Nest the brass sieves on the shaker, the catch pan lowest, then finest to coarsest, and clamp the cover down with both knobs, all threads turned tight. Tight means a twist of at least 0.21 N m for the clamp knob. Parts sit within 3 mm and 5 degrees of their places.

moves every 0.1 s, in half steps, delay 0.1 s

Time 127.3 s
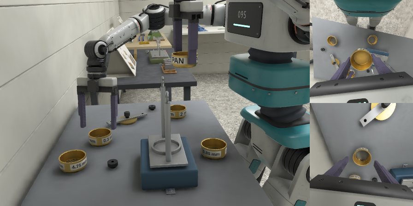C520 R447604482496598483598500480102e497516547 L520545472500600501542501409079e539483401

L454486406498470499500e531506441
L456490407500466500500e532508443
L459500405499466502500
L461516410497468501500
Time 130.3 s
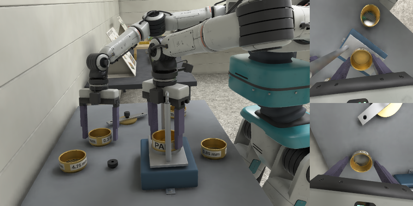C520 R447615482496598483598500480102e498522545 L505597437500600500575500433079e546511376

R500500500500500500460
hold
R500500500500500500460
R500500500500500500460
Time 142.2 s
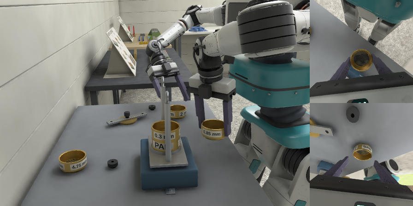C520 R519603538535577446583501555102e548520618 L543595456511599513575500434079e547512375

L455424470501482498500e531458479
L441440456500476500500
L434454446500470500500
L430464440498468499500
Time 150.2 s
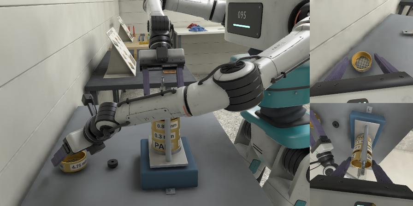C520 R505571435504576436600500507079e500499551 L433609443443564551566500575102e541543390

L500514500
hold
hold
hold
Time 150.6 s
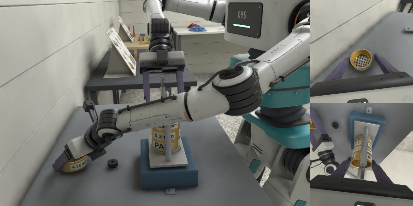C520 R505573435504576436600500507079e499500551 L433613443443565550566500575102e541545392

R500500500501500498510 L500498500500500500460
L500500500500500500460
L500500500500500500460
hold
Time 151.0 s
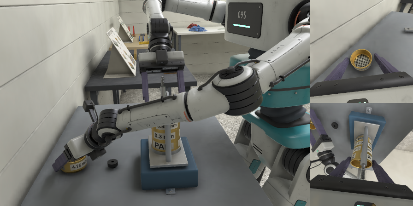C520 R505573435505577436600500507089e499500551 L433613443443565550566500575102e541545392

L500500500500500500460
L500500500500500500490
L500500500500500500490
L500500500500500500490
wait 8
R501498511
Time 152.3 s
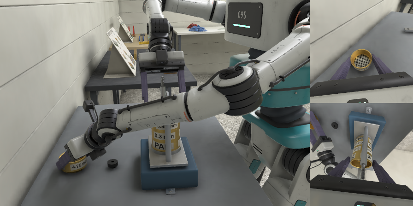C520 R505573435505577436600500507089e499500551 L433613443443564551566500575079e541545392

R499496523 L500496500
R496496530 L503480497
R497496533 L504458495
R498492542 L507432492
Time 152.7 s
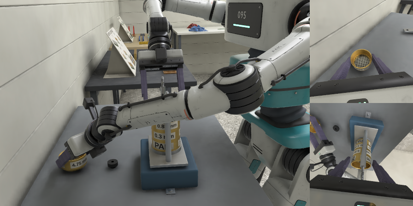C520 R504572440504576436600500506089e500500555 L433609443442564550566500575079e541544391

R498492554e511492553 L511414491e508438458
R494490572500502500500 L516404491500502500500e512434458
R487492587502504501460 L523402489500506500500e516440459
R479500597504508499460 L532406486500510500500
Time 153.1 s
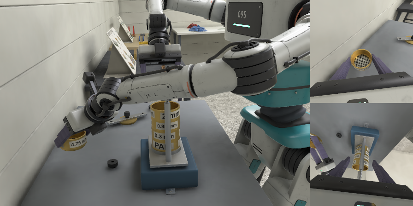C520 R504570452504576435600500506089e503499568 L436593441442564550566500575079e543531382

R471508596506514500460 L546414482501514498500
R460522592511522499500 L566428480503522499500
R451536587515528499500e527498543 L581444481502530501500
R446540583515530499476e524496534 L589452486500534500500
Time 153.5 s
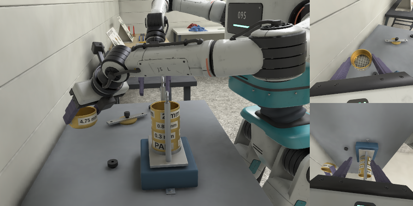C520 R496573475495580440600500492062e511501586 L449573437450564558576500566079e551523372

R444540584516532497500 L593452494500534500500
R445542587516532497500 L595452501500534500500
R445540585514532496500 L595452505501534498500
R446542583515532494500 L597454508501534498500e535486478
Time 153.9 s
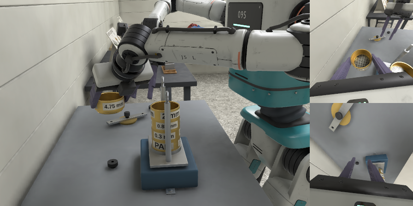C520 R484582494484586452595500468048e516502594 L469562436465565568589501545079e562521363

R447542585515532494500e512504515 L598456510503534499500e533486478
R449542586515532494500e512506515 L602466510503536499500e537492485
R452540585513532494500e511522517 L602476510500536500500
R456544580511530493500e508526513 L592500509500532500500
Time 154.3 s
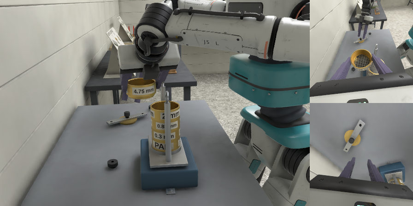C520 R472592513478591466584500446048e520505599 L491554438484565575598500521079e570518358

R463544572510526495500 L576524505501526498500
R477542547508516496500 L544536500503516499500
R493536521 L513534498
R499520504 L502522501
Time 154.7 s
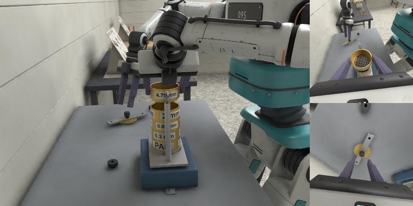C520 R465601526477594475574500433048e521509600 L505559438495564577600500506079e576520356

R500506500 L500508500
hold
hold
R502518501500502500500 L498504499
R503536499 L498510499
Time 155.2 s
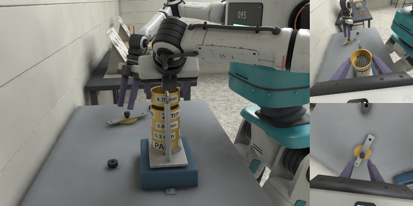C520 R465603526477594475574500433048e520510600 L505561438496564577600500506079e576521356

R503540499 L498512499
R502534501e496524499 L500512500
R502520501e501522503 L500512500
R499508502e500508500 L500512500
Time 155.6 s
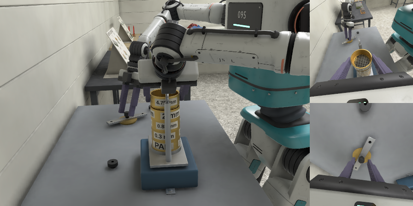C520 R466611526477594475574500433048e519514599 L504563438496564577600500506079e576521356

L500508500
hold
hold
R500500500500500500460 L500502500500500500510
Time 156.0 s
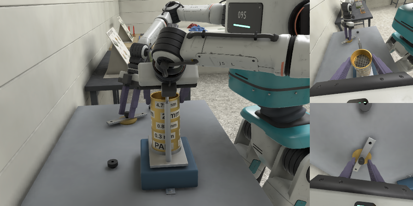C520 R466612526477594475574500433048e519515599 L504565438496564576600500506079e576522356

R500500500500500500460
R500500500500500500460
R500500500500500500460
R500498500498500499477
hold
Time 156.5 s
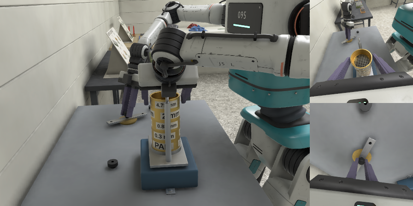C520 R466612526477594475574500433023e519515599 L504565438496564576600500506089e576522356

R500500500500500500500
hold
hold
hold
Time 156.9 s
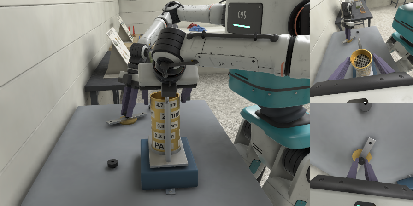C520 R466612526477594475574500433023e519515599 L504565438496564576600500506089e576522356

hold
R496478494 L501496490
R489456488 L503494480
R484430478 L503490473
R484414471500496500500 L502490471
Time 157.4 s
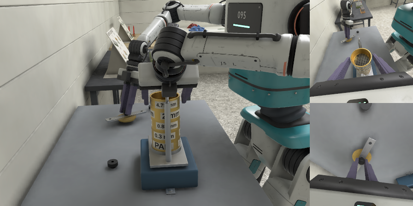C520 R465607525477594474574500433023e519514599 L505564436496564576600500506089e577522355

R492408457500490500500 L501488460
R501414443500482500500e483462475 L501490448
R513422432500474500500 L501506430
R520430424500470500500 L498526419500500500463
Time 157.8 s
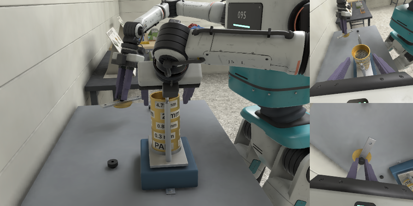C520 R463588516479594473579500439023e516507595 L505562427495564577600500506089e580521354

R524436419500468500500 L496542420
R524436417499468502500 L494552424
R524438419499468502500 L498556432e497508501
R522438419500470500500 L501556441
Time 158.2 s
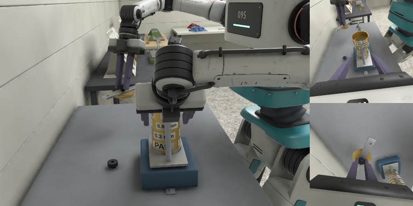C520 R468573498486594469591500459023e511501586 L504570409496564577600500506070e582524354

R520438416498470499500 L502548463
R522440417498470499500e480472434 L501536485
R526440418499470502500 L499518497
R530438419499470502500 L500506500
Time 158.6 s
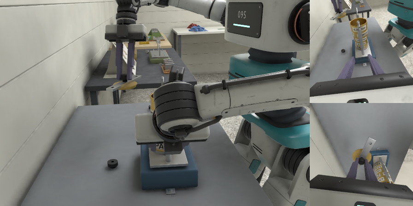C520 R473560480494594467598499482023e505495572 L504580401496564577600500506052e582526354

R536440421500470500500
R542442426500468500500
R551442431497468501500
R557446433497470501500
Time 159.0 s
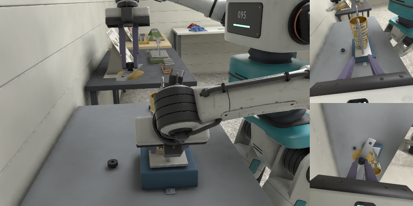C520 R481546462502594467600500507023e503490556 L504581401496564577600500506052e582527354

R560460430500472500500
R560480423500474500500
R550510422500484500500e506498432
R537536430498492499500e504508440
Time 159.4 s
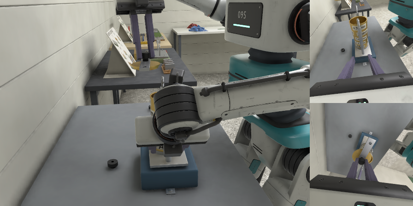C520 R494538446509594468596500529023e504486540 L504581401496564576600500506052e582527354

R520542454
R506536477
R501520492
hold
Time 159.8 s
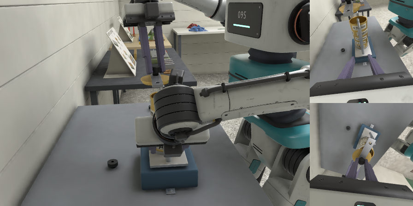C520 R500546435511594468595500532023e504489531 L504581401496564576600500506052e582527354

hold
hold
R514498503
R528500503
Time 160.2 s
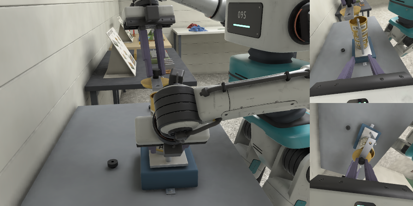C520 R500547435511594467595500532023e504489531 L504581401495564577600500506052e582527354

R527502501
R519506500
R510512501
R502518501
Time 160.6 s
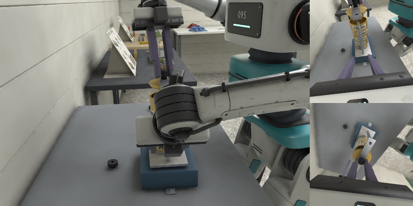C520 R505548435511594467595500532023e504488532 L504581401495564577600500506052e582527354

R498522499
R500526500
R502526501
R502522501
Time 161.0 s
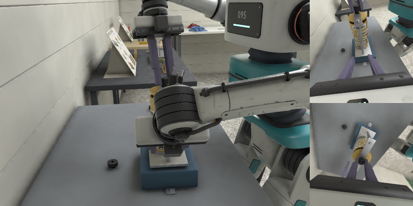C520 R505553435511594468595500532023e503491532 L504581401495564577600500506052e582527354

R499512502
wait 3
R500500500500500500517
hold
hold
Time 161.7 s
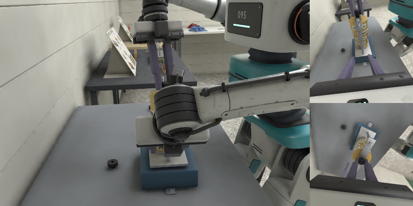C520 R505556435511594467595500532023e503492532 L504581401495564577600500506052e582527354

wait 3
R500500500
hold
hold
R497490508 L488510515496498499500
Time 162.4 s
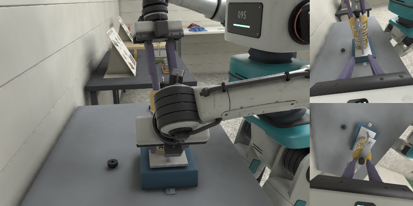C520 R505556435511594467595500532040e503492532 L504581401495564577600500506052e582527354

R495480515 L473522529490498499500
R492472525 L445530532479496499500
R490464535 L421532528469492498500
R486454554502498501500 L416534528465490496500
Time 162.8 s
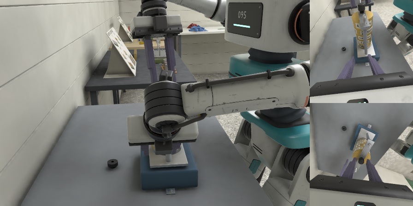C520 R504552438511594467595500532040e503491535 L498585405495570571600500508052e576527357

R483454574502494501500 L419530531463490496500e422478541
R486476588504486501500 L428526538461492495500
R491504599508478503512e501504570 L433524547461492495500
R496532598509474503500e502512566 L442526552463490496500
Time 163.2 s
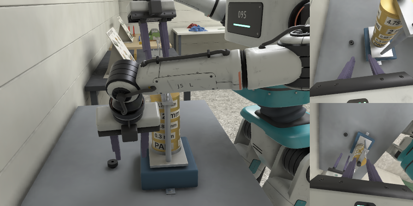C520 R501544454511594469593501537040e503488549 L480592413494587549599499514052e557523366

R497548594509472503500 L449524556463490496500
R498554592511472504500 L457524563461490495500
R498558590509474503500 L465528570462490493500
R499560589509474505500 L475534574467492493500
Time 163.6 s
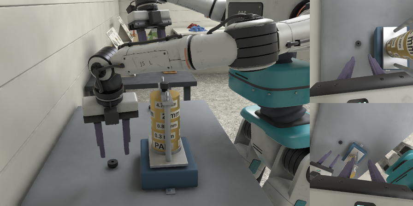C520 R500553475514597478583501556052e504493564 L469598426496598522598499521052e540520383

R497560588509474505500 L481538574470494494500
R498560586509474505500 L489540551482496498500
R498560586506474506500e520524558 L494538523492498499500e486514540
R496560585506474506500e527520558 L498524506
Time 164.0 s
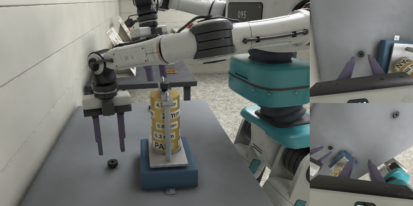C520 R500567495513598486570500571052e506500578 L464606441500600500597500526052e529522406

R493558587506476506500
R493554588506476506500
R494552591506476506500
R493548593506478508500
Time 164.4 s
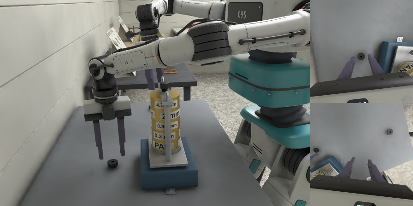C520 R499578512511599492557501582052e513506591 L464609441501600500596500526052e529523408

R491546594506478508500
R489540593504478506500
R490538596504478506500
R488538595504478508500
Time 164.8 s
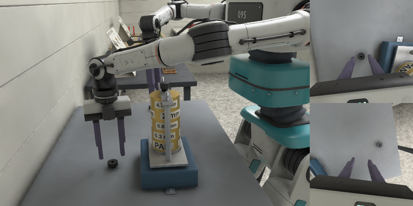C520 R497590535506600497539501592052e525512605 L464609441500600500596500526052e529523408

R485542592504480508500
R483552581504484506500
R480558563502488505500
R486552535501492503500
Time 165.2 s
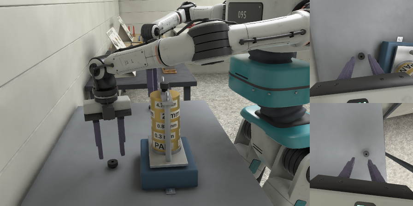C520 R493600556501600499525501597052e538517614 L464609441500600500596500526052e529523408

R494540513
R496522501
Re492494497
hold
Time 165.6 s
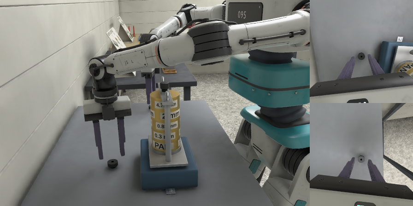C520 R491609560500600499522500598052e539518614 L464609441500600500596500526052e529523408

hold
L501518498
L501534498
L500536500
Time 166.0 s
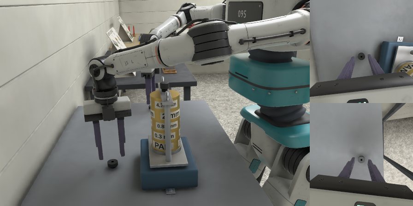C520 R491609560500600500522500598052e538517614 L464609441500600500596500526052e529524409

L500530500
L500518500
hold
hold
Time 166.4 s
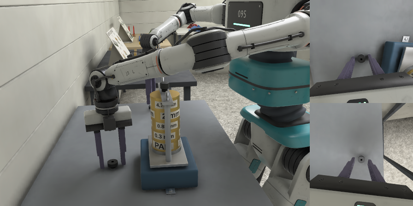C520 R491609560500600500522500598052e538517614 L464617441501600500596500526052e529528410

hold
L498500499500500500460
L500500500500500500460
L502500501500500500460
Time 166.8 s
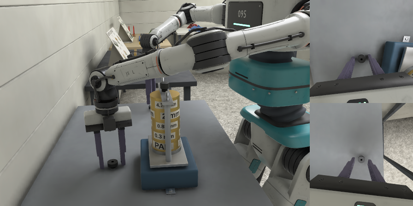C520 R491609560500600500522500598052e538517614 L464617441500600500596500526052e529528410

hold
hold
L499500502500500500463
hold
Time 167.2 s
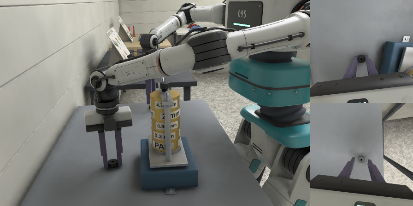C520 R491609560500600500522500598052e538517614 L464617441500600500596500526030e529528410

L500500500
hold
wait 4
L501478498
L502452494
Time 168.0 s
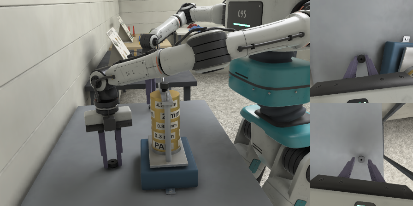C520 R491609560500600500522500598052e538517614 L464616441500600500596500526030e529528410

L501426490
L504410489e505446472
L505400485e510440472
L509398480e512444472
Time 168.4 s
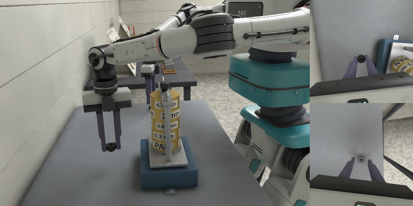C520 R491609560500600500522500598052e538518614 L464602439500600500596501526030e530519405

L512402470501498498500e517446468
L517406462e521450463
L530412455501498498500e529452453
L540420450
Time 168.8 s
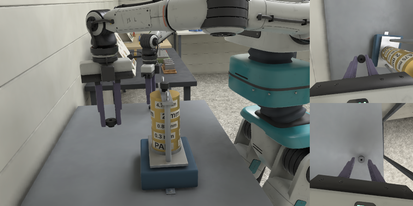C520 R491609560500600500522500598052e539518614 L468577432500600500596500527030e533507397

L547420450501498498500
L552420454499496497500
L559424459
L567430466
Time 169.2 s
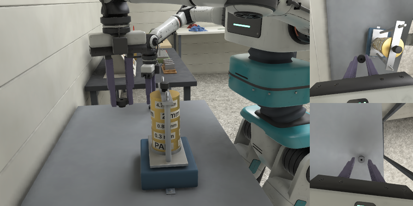C520 R491609560500600500522500598052e538518614 L477561422500600500596500529030e542497384

L579440474501498498500e557470452
L589450482501496498500e561474453
L593468488e562484454
L588488490
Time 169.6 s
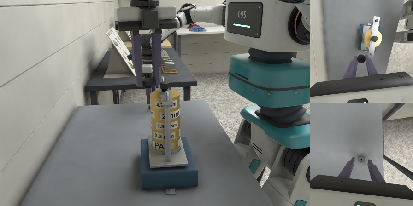C520 R491609560500600499522500598052e538518614 L497546416499600500595501531030e556491373

R500500500 L558512490
L525526489
L506522494
hold
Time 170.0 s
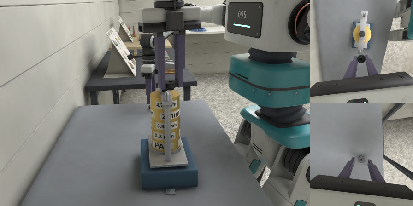C520 R491609560500600500522500598052e539518614 L508549414500600500595500531030e565492366

hold
hold
L494502513
L488502523
L490506524
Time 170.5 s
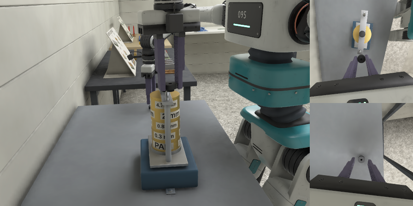C520 R491609560500600500522500598052e538518614 L507550415500600500595500531030e564492366

L492510516
L497514508
L499518502
L500522500
